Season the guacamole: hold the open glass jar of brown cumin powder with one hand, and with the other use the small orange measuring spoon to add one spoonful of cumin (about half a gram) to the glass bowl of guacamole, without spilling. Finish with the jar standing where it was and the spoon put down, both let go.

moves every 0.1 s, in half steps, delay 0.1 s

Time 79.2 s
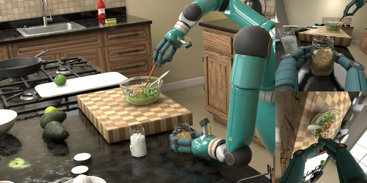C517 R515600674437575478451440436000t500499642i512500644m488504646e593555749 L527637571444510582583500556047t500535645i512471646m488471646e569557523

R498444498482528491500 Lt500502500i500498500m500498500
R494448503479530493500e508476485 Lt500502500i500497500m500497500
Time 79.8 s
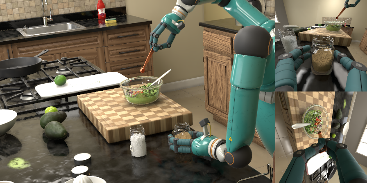C517 R512586676437574479431433472000t500499642i512500644m488504646e595552747 L527637571444510582583500556075t500549645i512457647m488457647e569557523

R472506530469520499500 L515492478t500506500
R474506530469520499500 L523486466
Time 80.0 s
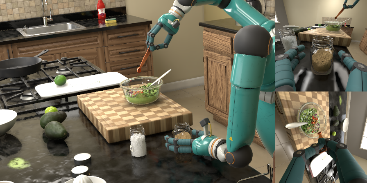C517 R510587678436573476429432482000t500499642i512500644m488504646e595553749 L527637571444510582583500556095t500558646i512446647m488446647e569556523

R472506530469522499500 L528482459
R472506530469522499500 L530474457i500499500
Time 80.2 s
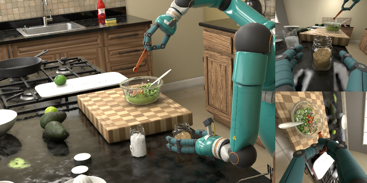C517 R507587682434570473428431495000t500499642i512500644m488504646e596556751 L530635567444510582583500556099t500559645i512443647m488443647e570555524

R472506530469522499500 L530466457
R472504530470522501500e511514517 L530458457500502500500
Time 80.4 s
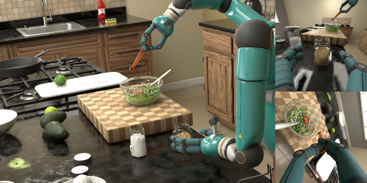C517 R504588685432568471428432509000t500499642i512500644m488504646e596558753 L533633562444510582583500556099t500559646i512443647m488443647e571553525

R474504528470520501500e508516515 L528452459
R474506528469520499500e506516513 L523456466
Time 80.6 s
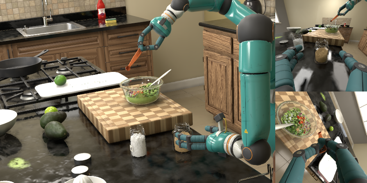C517 R501588688430564469429434523000t500499642i512500644m488504646e597560755 L536628558444510582583500556099t500559646i512442647m488443647e572549527

R472510530469522499500 L518466475
R474510528469522499500 L510480486
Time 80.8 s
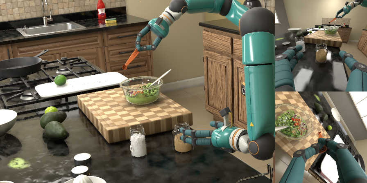C517 R498589691428561467431438536000t500499642i512500644m488504646e598562757 L539623554445511582583500556099t500559646i512442647m488443647e574546530

R477516524469520499500
R483520519467520499500
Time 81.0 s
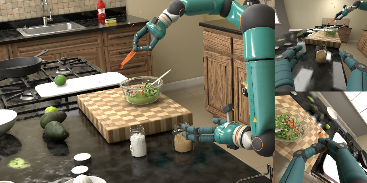C517 R494590695425557466435444552000t500499642i512500644m488504646e598565759 L540621552444511582583500556099t500559646i512442647m488443647e575545531

R486526516467522499500
R490532512469522499500
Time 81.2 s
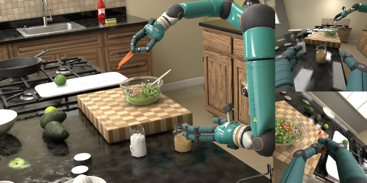C517 R493592696423554465438450560000t500499642i512500644m488504646e599566759 L540621552444510583583500556099t500559646i512442647m488443647e575545531

R493540507469520499500
R496546503469520499500
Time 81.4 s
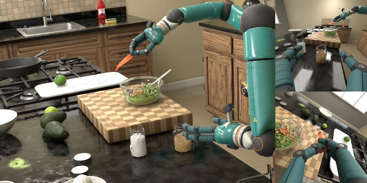C517 R491595698420550466443458570000t500499642i512500644m488504646e599569761 L540621552444510583583500556099t500559646i512442647m488443647e575545531

R500550502469522499500e498534510
R502552500469522497500
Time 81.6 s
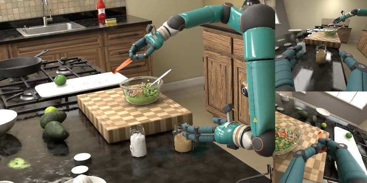C517 R491600698418547466449466579000t500499642i512500644m488504646e599572762 L540621552444510583583500556099t500559646i512442647m488443647e575545531

R502552500469522497500
R500552500467522499500
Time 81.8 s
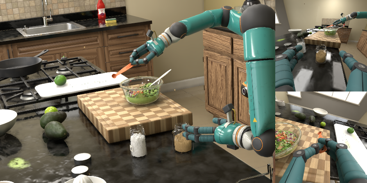C517 R491606698416544468455476586000t500499642i512500644m488504646e599576763 L540621552445510583583500556099t500559646i512442647m488443647e574545531

R500556500469520499500
R500558498476516500500
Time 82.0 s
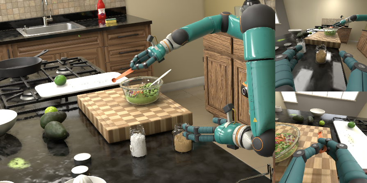C517 R491611698414541470462487592000t500499642i512500644m488504646e598584765 L540621552445510583583500556099t500559646i512442647m488443647e575545531

R500556500482512501500
R500546500490506500500
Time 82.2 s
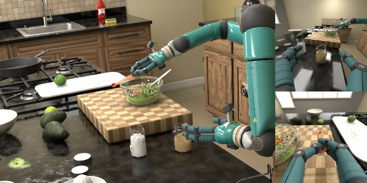C517 R491617698412538472468496595000t500499642i512500644m488504646e597592765 L540621552445510583583500556099t500559646i512442647m488443647e575545531

R500532500e500538500
R500516500
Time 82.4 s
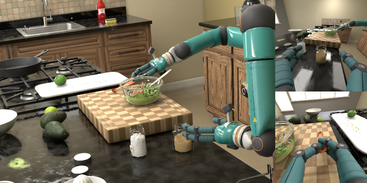C517 R491623698411537473471500596000t500499642i512500644m488504646e597597766 L540621552445510583583500556099t500559646i512442647m488443647e575545531

hold
hold
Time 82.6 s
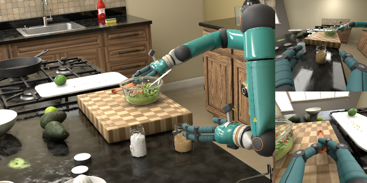C517 R491625698411537473471500596000t500499642i512500644m488504646e597600766 L540621552444510583583500556099t500559646i512442647m488443647e575545531

R500502500
hold
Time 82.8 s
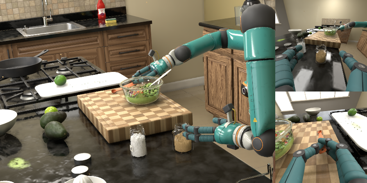C517 R491625698411537473471500596000t500499642i512500644m488504646e597600766 L540621552444510583583500556099t500559646i512442647m488443647e575545531

hold
Ri500482489m500477486
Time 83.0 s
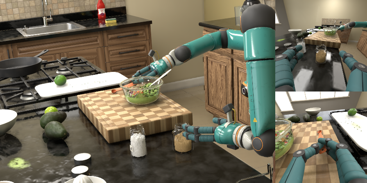C517 R491625698411537473471500596000t500499642i512500644m488504646e597600766 L540621552444510583583500556099t500559646i512442647m488443647e575545531

Rt500513490i500493494m500488492
Rt500489500i500514501m500509499
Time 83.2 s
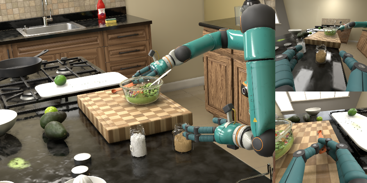C517 R491625698411537473471500596000t500499642i512500644m488504646e597600766 L540621552445510583583500556099t500559646i512442647m488443647e575545531

Rt500472503i500526503m500523501
Rt500471504m500527502
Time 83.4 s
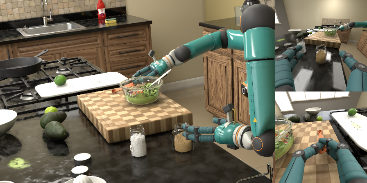C517 R491625698411537473471500596000t500497641i512503643m488506645e597600766 L540621552444510583583500556099t500559646i512442647m488443647e575545531

Rt500477503i500520502
Rt500491501m500509500
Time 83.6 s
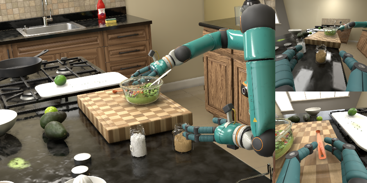C517 R491625698411537473471500596027t500477645i512520646m488522646e597600766 L540621552444510583583500556099t500559646i512442647m488443647e575545531

hold
hold
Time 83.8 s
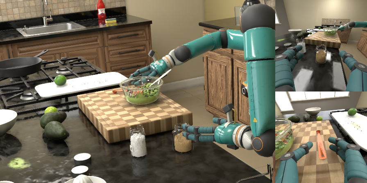C517 R491625698411537473471500596044t500468646i512528647m488531647e597600766 L540621552444510583583500556099t500559646i512442647m488443647e575545531

hold
hold
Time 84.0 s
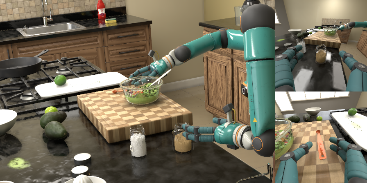C517 R491625698411537473471500596046t500468646i512530647m488531646e597600766 L540621552444510583583500556099t500559646i512442647m488443647e575545531

hold
R502496500
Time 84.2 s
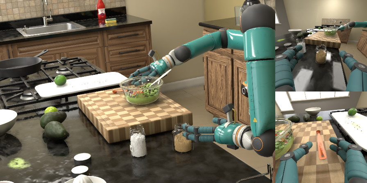C517 R491625698411537473471500596046t500468646i512530647m488531646e597600766 L540621552444510583583500556099t500559646i512442647m488443647e575545531

R509482503
R517462507
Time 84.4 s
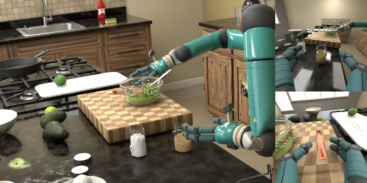C517 R491625698411537473471500596046t500468646i512530647m488531646e597600766 L540621552444510583583500556099t500559646i512442647m488443647e575545531

R526444510
R530434512
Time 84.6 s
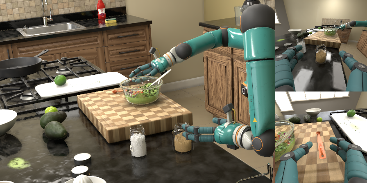C517 R493621699411537473471500596046t500468646i512530647m488531646e599598767 L540621552445510583583500556099t500559646i512442647m488443647e575545531

R528440510
R521454507e523458507
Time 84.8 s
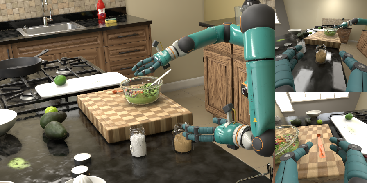C517 R496614700411537473471500596046t500468646i512530647m488531646e602593768 L540621552444510583583500556099t500559646i512442647m488443647e575545531

R513474504e515474504
R504490501
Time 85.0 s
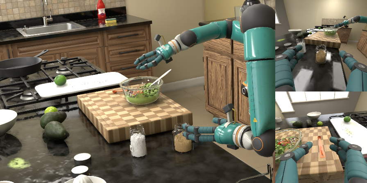C517 R498609701411537473471500596046t500468646i512530647m488531646e604589769 L540621552444510583583500556099t500559646i512442647m488443647e575545531

hold
hold
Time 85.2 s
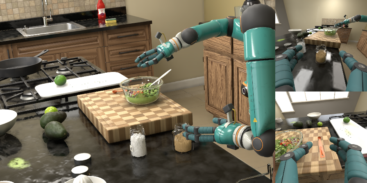C517 R499607701411537473471500596046t500468646i512530647m488531646e605588769 L540621552445510583583500556099t500559646i512442647m488443647e575545531

hold
hold
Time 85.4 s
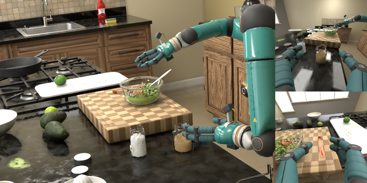C517 R499607701411537473471500596046t500468646i512530647m488531646e605588769 L540621552445510583583500556099t500559646i512442647m488443647e575545531

hold
hold
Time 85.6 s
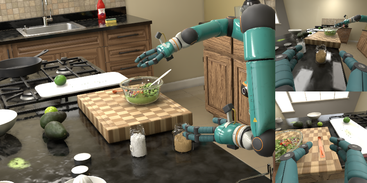C517 R499607701411537473471500596046t500468646i512530647m488531646e605588769 L540621552445510583583500556099t500559646i512442647m488443647e575545531

hold
hold
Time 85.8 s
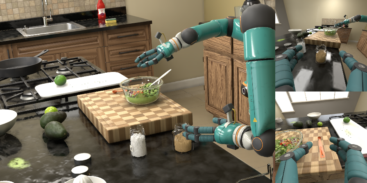C517 R499607701411537473471500596046t500468646i512530647m488531646e605588769 L540621552445510583583500556099t500559646i512442647m488443647e575545531

hold
hold
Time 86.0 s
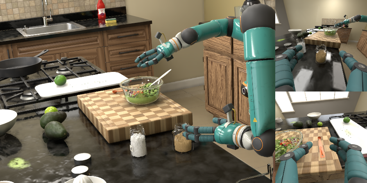C517 R499607701411537473471500596046t500468646i512530647m488531646e605588769 L540621552445510583583500556099t500559646i512442647m488443647e575545531

hold
hold
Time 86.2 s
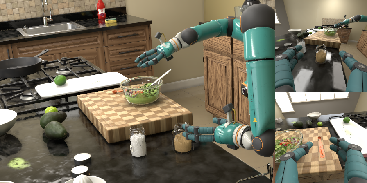C517 R499607701411537473471500596046t500468646i512530647m488531646e605588769 L540621552445510583583500556099t500559646i512442647m488443647e575545531

hold
hold
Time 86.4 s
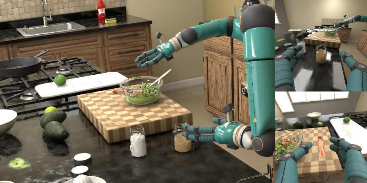C517 R499607701411537473471500596046t500468646i512530647m488531646e605588769 L540621552444510583583500556099t500559646i512442647m488443647e575545531

hold
hold
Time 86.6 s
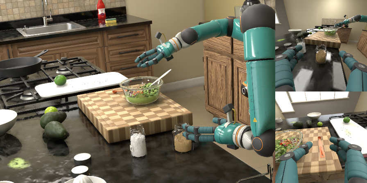C517 R499607701411537473471500596046t500468646i512530647m488531646e605588769 L540621552445510583583500556099t500559646i512442647m488443647e575545531

hold
hold
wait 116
done
